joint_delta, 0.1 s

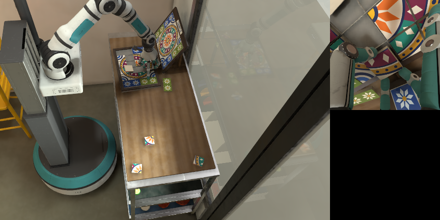R joints -21 45 103 -3 26 20, 571 195 55, 9 1 -100, 99 7 9, 54, tips 0 -35 146, 101 -33 139, 21 28 147, -20 28 146, -99 -32 139. Torso joints 745. Base. Camera 299 -1087 1539, 17 52 -83, 98 -18 9

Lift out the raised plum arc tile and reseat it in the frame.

R501500501507498493485t500505499i504499496m499497500r502496499l500500500 B500500500
